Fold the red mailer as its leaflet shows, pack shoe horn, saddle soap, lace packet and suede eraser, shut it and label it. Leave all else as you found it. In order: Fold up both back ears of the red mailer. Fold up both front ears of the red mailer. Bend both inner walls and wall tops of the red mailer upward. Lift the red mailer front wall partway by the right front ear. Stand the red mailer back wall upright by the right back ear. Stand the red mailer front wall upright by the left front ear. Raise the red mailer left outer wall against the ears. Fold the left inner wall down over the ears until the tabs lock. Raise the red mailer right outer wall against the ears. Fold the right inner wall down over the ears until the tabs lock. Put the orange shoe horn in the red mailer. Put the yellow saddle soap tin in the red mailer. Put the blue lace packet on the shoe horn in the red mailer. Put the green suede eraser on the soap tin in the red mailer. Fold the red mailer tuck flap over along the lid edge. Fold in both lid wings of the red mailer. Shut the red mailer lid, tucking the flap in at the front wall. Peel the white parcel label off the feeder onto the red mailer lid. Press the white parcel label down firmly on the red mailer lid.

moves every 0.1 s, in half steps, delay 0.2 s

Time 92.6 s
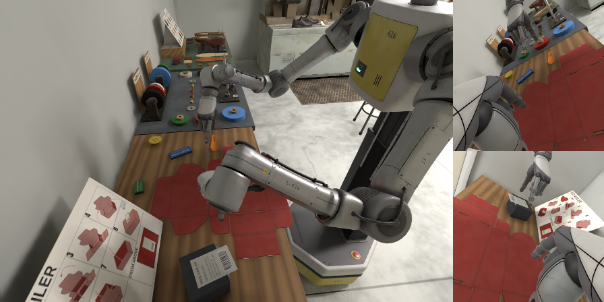C541 R480632441498599490479489403074t509490633i517612634m507547581r489543572e558610509 L489632357496599510541511409072t509510633i517389635m507453581r489456571e582606326

R502594502t502509500i500487501 L504594502t501491500i499508500
R502580500t502510500i500489500 L502578502t502490500i500510500
R504570500t502510500i500490496 L504570502t501490500i500510500
R504568502t502510497i500490493 L504566500t502490497i500510497
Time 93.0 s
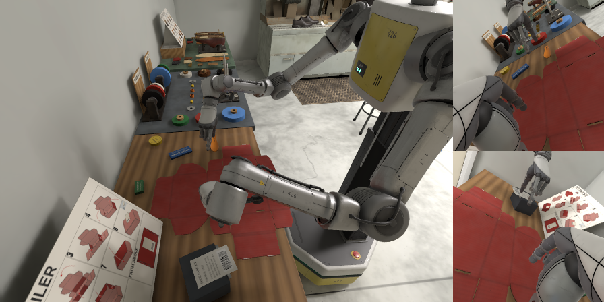C541 R480645442499599490479490403060t510497634i517601636m507547581r489543572e560613508 L489645357496599510541511409062t510503634i516395636m507453581r489456571e584609329

R504568502t502510493i499490490 L502566502t502490493i500510493
R502564502t503510490i500494493 L502562502t502490490i500510490
R502540502t502509491i500496495 L502540502t502491491i500509491
Rt501504496i500497498 Lt501492499i501507499m500500499r500500499
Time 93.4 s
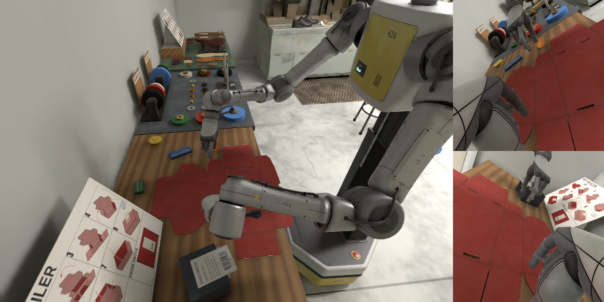C541 R480661441498599490479489403039t512511631i516586628m507547581r489543572e563615506 L489660357496599510541511409041t512489631i516410632m507453581r489456571e585612332

Rt500502498 Lt500502501i500499499r501500500
Lt500501499i500500499
Rt500502500 Lt500500497
Rt499500502i500497499m500500499 Lt500497499
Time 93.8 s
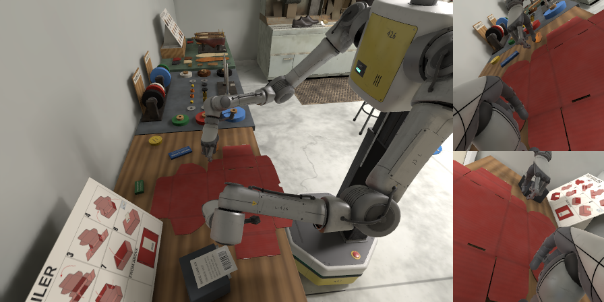C541 R480666441498599490479489403029t514519623i516581624m507547581r489543572e563616505 L489666357496599510541511409028t514481625i517419626m507453580r489456571e585613334

Rt500505501i501493498m500500497r500500497 Lt501488499i502512496m500500498r499500498
R504512500t500499500i500499500m500500499r500500499 L504512502t500499499i500501499m500500501r499500500
R510536501t500500499i499503501m500500501r500500501e498500500 L510536501t500493498i501506499m500500499r500500499
R512548501t500499499e496498506 L512546501t499505500i499494502m500500501r500500501
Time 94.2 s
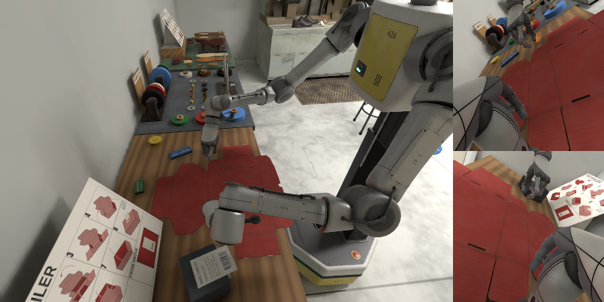C541 R480666442498599490479489403026t515520624i517578623m507547579r489543571e563616505 L489666357496599510541511409024t515478623i517422623m507453579r490456571e585613334

R508538502i500502500r500500501e494494506 L508538500m500500501
R504520500e492492502 L504520502
R504508502
hold
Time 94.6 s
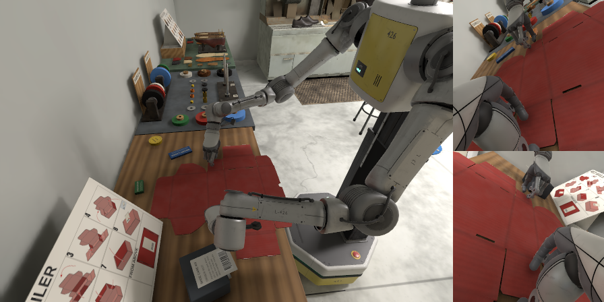C541 R481674441498599490479490403027t515520622i517581623m507547580r489543572e563616506 L490674356496599510541511409025t515478622i517421624m507453580r489456571e585615336

R502506500500500500500
hold
R504504498490500501500 L504502502508500504500
R504500498476500505500t500499502 L504498506521500511500t500502502
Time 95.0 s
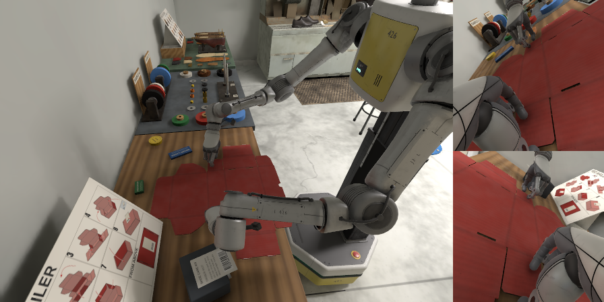C541 R481674441498600490479490403027t515521621i517581623m507547580r489543572e563615507 L490674357496599509541510409026t515478621i517419624m507453580r489456571e585615336

R506500494474500505500 L503498510523500511500
R507502490484500503500 L501500514516500507500
R500504494492502502500 L493502520506502502500t500501501
R493506510496504500500t500501502 L478504529502504500500
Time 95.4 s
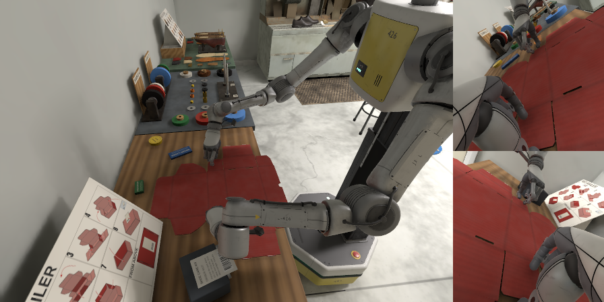C541 R481673441495598479480479404028t515520621i517581623m507547580r489543572e565617508 L490673358491598519540521411027t515480622i517419624m507453580r489456571e586616336

R487506521498506500500t500502502 L466504534502506500500t500497501
R483506527498508500500t500502502 L460506538502508500500t501493502
R487504521t500502502 L468504532504506500500t501491502
R493504510496504500500 L485504525506504502500t502490501
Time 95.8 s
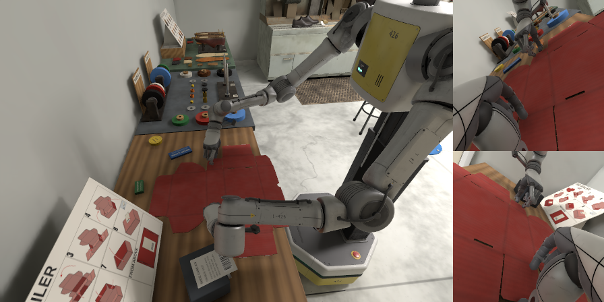C541 R480673442494597477478477405028t515520622i517581623m507547580r489543572e565617509 L487673361491597521538523410034t514487622i517419624m507453580r489456571e581614338

R500500500492502502500 L497502514510502505500t502488501
R504494498486500503500 L501494510514500505500t502486500
R504486500482500505500 L502488508518500507500t503485500
R504482502480500505500t501505500 L504482508522500509500t503484499
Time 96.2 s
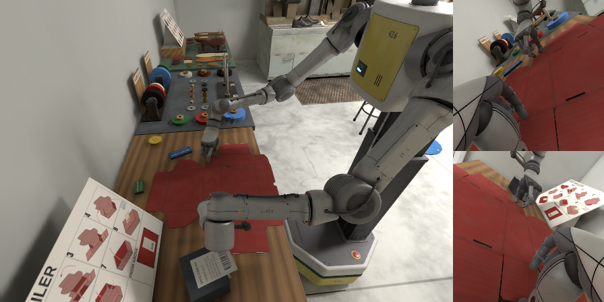C541 R478672445493597476475475407029t514519623i517581623m507547580r489543572e565617510 L482672364491597523534525410035t513487623i517419624m507453580r489456571e576611341

R506476500478500505500 L506474508524500509500t503484498
R506470496476500507500t502511498 L506468508524500509500t503485497
R508466492474500507500t503513497 L505466510524500509500t503485496
R507462486476500505500t503516497 L503462516524500507500t503485496
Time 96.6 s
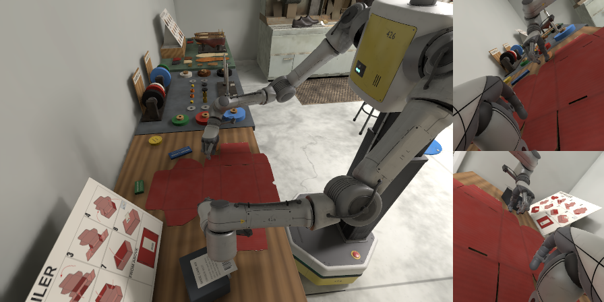C541 R478669446490593464476463410035t513512624i517581623m507547580r489543572e568619513 L482669365486593535533538413030t514483624i517419624m507453580r489456571e577612340

R505460474480500503500t503518497 L503460526520500505500t503485497
R506460466t503516497 L500460536
R505480476496498500500 L501482524502500500500t501494500
R501514510504500498500t501507499 L501512488496500500500t500500501
